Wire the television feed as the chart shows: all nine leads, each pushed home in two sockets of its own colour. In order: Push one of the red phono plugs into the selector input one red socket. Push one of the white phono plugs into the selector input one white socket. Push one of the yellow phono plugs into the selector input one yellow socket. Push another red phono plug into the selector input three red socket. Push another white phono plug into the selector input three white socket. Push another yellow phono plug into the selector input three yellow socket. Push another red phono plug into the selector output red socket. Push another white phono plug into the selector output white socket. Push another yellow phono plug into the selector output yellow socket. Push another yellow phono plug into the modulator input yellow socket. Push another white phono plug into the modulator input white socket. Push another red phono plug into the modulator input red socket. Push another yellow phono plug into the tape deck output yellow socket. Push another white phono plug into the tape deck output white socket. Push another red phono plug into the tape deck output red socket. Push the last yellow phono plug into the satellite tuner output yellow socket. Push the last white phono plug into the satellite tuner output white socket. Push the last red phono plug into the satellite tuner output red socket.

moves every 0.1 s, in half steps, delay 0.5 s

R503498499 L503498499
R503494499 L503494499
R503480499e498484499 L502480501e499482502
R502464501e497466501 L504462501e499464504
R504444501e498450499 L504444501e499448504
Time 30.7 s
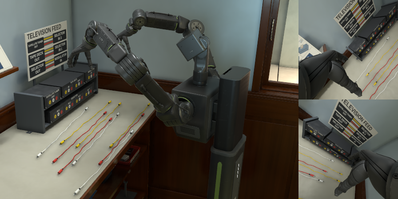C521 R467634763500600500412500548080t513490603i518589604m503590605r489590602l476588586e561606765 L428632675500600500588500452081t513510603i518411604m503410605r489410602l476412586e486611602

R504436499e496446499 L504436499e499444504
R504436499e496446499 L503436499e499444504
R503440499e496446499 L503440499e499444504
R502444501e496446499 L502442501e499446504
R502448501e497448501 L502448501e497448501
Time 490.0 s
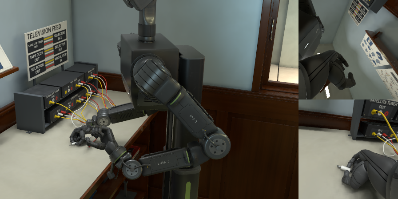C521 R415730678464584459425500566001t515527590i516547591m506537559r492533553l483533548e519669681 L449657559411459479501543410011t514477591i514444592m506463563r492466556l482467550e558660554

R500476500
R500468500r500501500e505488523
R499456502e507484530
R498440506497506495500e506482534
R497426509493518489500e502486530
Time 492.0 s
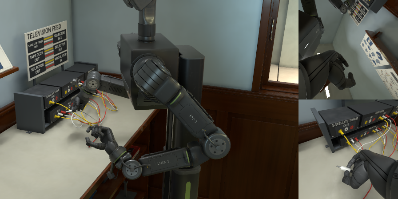C521 R411694695460580455473536589001t514528591i516547592m506537555r491535549l482534544e510667696 L449657559411459479501543410011t514477591i514444592m506463563r492466556l482467550e558659554

R462482568473540497500e462442550
R453496558475540500500e455444546
R444514547474540502500e449450540
R443532531478536501500e445462530
R451544521485526501500e450480517
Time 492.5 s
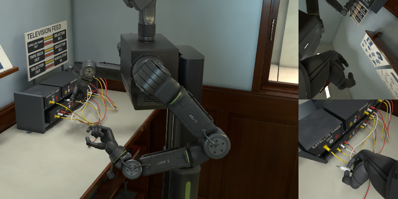C521 R407687710451574453502554584001t514528590i516547592m506537555r492536549l482534544e503651718 L449657559411459479501543410011t514477591i514444592m506463563r492466556l482467550e558660554

R462546512
R477542507
R489530502
hold
R499508497t501504498m500501500
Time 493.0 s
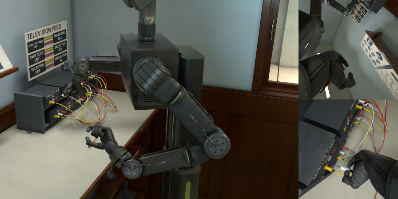C521 R397687721439566455524569569001t514528590i516547592m506537555r492536549l482534544e494640727 L449657560411459479501543410011t514477591i514444592m506463563r492466556l482467550e558660554

Rt501503499i500497498m500500501
Rr500499501l500500501
R501498498m500500502
Rr500499502
R496496501
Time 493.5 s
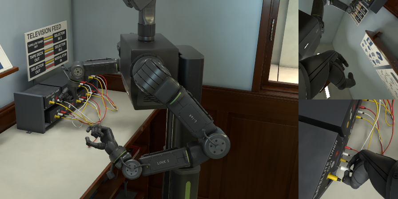C521 R392695724436564457527571565001t514528590i516547592m506537555r492536549l482534544e488640728 L448657559411459479501543410011t514477591i514444592m506463563r492466556l482467550e558660554

R489496502
R487498502
R487498502
R491498501
R491498501
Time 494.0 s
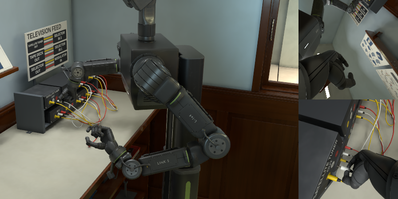C521 R392695724436564457527571565001t515528591i515547592m506537556r492535550l482534545e488640728 L448657560411459479501543410011t514477591i514444592m506463563r492466556l482467550e558660554

R494498500
R494498500
hold
hold
hold
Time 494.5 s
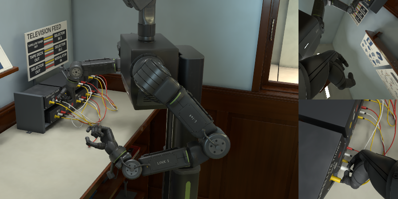C521 R389695725436564457527571565002t515528591i515547592m506537556r492535551l482534545e485640728 L448657559411459479501543410011t514477591i514444592m506463563r492466556l482467550e558660554

R498498499498504499500t501504498i501496498m500500501l501500501
R497500497499506497500t501507497i501494497m500500499r500500499l501500500
R496500499t502508496i502493496m500500498r500501498l500500499
R494498500i502492496
R491498501t502509496i501491495m500500498r500500498l500500498
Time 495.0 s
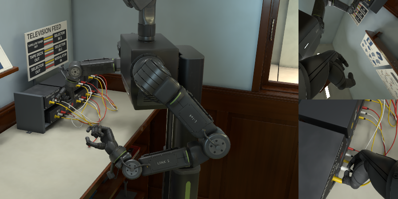C521 R388695725436564457527571565001t514528591i515547592m506537556r492535551l482534545e484640728 L449657559411459479501543410011t514477591i514444592m506463563r492466556l482467550e558660554

R489498501t503511495i501489494m500500498r499501498l500501498
R489500501t503512494i502488493
R489500501t504514493i503487492
Rt503516492i503486491m500501499
Rt504516491
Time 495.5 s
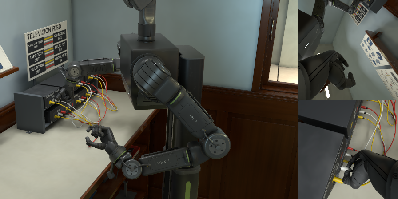C521 R388695725436564458530571564001t514529590i517547592m506537555r492535549l482534545e483640728 L449657559411459479501543410011t514477591i514444592m506463563r492466556l482467550e558660554

hold
hold
Rt504520488i504482487
R498498499t503516491i503485490
Rt501506497i501494497
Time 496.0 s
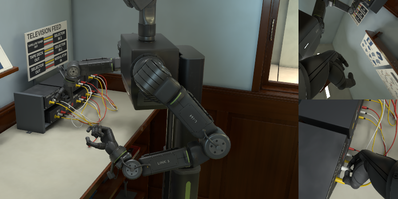C521 R386695725436564458530571564001t514529590i516546592m506537553r491536547l482535543e482640728 L449657559411459479501543410011t514477591i514444592m506463563r492466556l482467550e558660554

Rt500499500i500501500
Rt500498500
Rt501498500i500502500
Rt501497500i500502500
Rt500494501i499507499m500499502r500499501l500500501
Ri499507500m500499505r500500503l500500502
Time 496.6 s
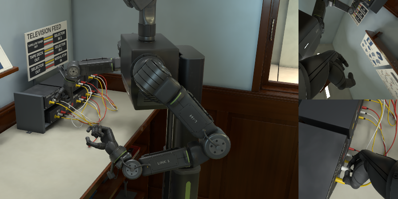C521 R386695725436564458530571564001t513529590i516546592m506538552r491536547l482535543e482640728 L449657559411459479501543410011t514477591i514444592m506463563r492466556l482467550e558660554

Rt500498500m500498506r500498505l501498504
Rm500499506r500499503l500499503
R503500497m500500505r501498504l501498504
R510500495502500507500t501501500l500499503
R518500491504500514500
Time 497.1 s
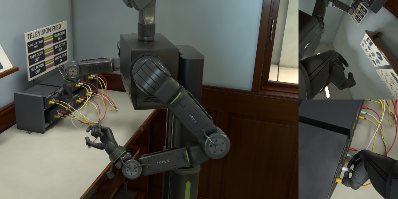C521 R386695725436564458530571564009t514523591i515552591m506538553r491536548l481535543e482640728 L448657559411459479501543410011t514477591i514444592m506463563r492466556l482467550e558660554

R523500489505500516500m500500501r500500502e545512492
R522498491505500516500l500500501
R515498492504500512500
hold
hold
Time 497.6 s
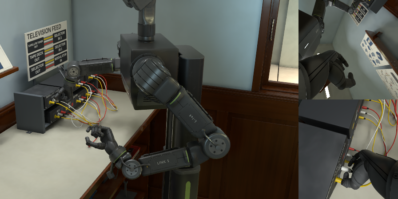C521 R387695725435563459529571564011t514523590i514556592m506537561r492533554l482533549e483640728 L448657559411459479501543410011t514477591i514444592m506463563r492466556l482467550e558660554

hold
hold
Rt500502500i500497500
Rt500505500i501495500
Ri501495500
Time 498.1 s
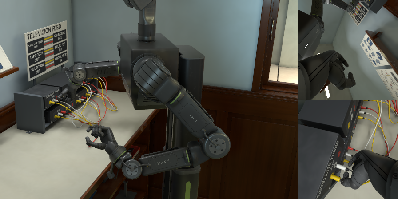C521 R390695724429559460522572566010t515523591i514556592m506537562r492534555l482533550e490642727 L449657559411459479501543410011t514477591i514444592m506463563r492466556l482467550e558659554

Ri501495500
Ri500495500
Rt500501500i500495500
Rt500501500i501495500
Rt500503500i501495499
Rt500504500i500499500
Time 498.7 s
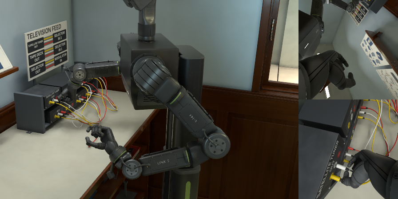C521 R390695724429558460522572566005t515527591i515552592m506537562r492534555l482533550e490642727 L449657559411459479501543410011t514477591i514444592m506463563r492466556l482467550e558659554

R501498498t500503498i500496497
Rt501512493i502487492m500500498r500501498l501500498
Rt502515490i504484489m500500497r500500497
Rt501510494i502489493
R494498500t501510495i502489494m500500497r500500498l501500498
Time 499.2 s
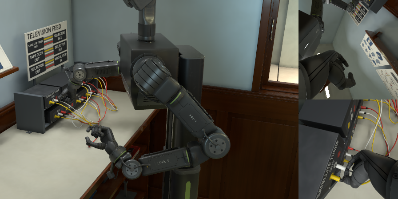C521 R390695724429559460522572566000t515529591i516546593m506537562r492534555l482533550e490642727 L449657559411459479501543410011t514477591i514444592m506463563r492466556l482467550e558659554

R489498502r500500498
R486496504t501511494i502488492m500500497r500500498l500500498
R484496505t502513493i503486491r500500498l500500498
R482498504t502515491i503485489m500500497r500500498
R479498506t503517489i504483487r499500498l500501498
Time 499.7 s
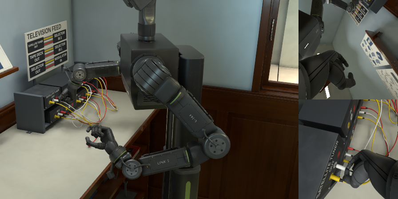C521 R390695724429559460522572566000t515530590i516545592m506537559r492534553l482533548e490642727 L449657560411459479501543410011t514477591i514444592m506463563r492466556l482467550e558659554

R477496505t503519487i505481485m500500498r499501498
R477496507t503521486i505480484m500501498
Rl500501499
Rr500501499
R489498501i505479483
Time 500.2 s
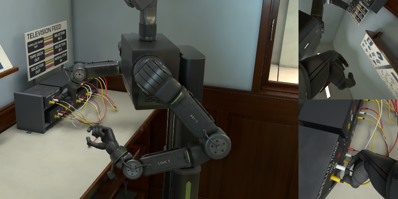C521 R390694725429559461523572566000t514531590i516545592m506537556r492534550l482533545e489642727 L449657559411459479501543410011t514477591i514444592m506463563r492466556l482467550e558659554

R496498499
R497498497t503515491i504486489m500500502r500500501l500500501
Rt501502498i501499496m499500505r500499505l501498502
Rt500494500i499509499m499499509r500499504l500499504
Rt500491501i499511499
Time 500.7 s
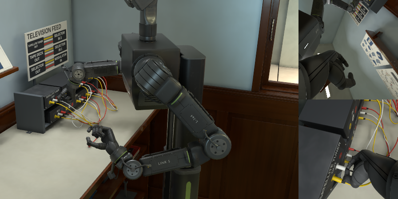C521 R389694725429559461523572566000t514531591i516545592m506538553r491535548l482534544e488642727 L449657559411459479501543410011t514477591i514444592m506463563r492466556l482467550e558660554

Rt500490502i498511501r500500502l500500502
Rt500495500i499505500l500500501
Rt500499499i500501500r500500502l500500501
Rt500501499i500499500r500500502l500500501
Rl500500501
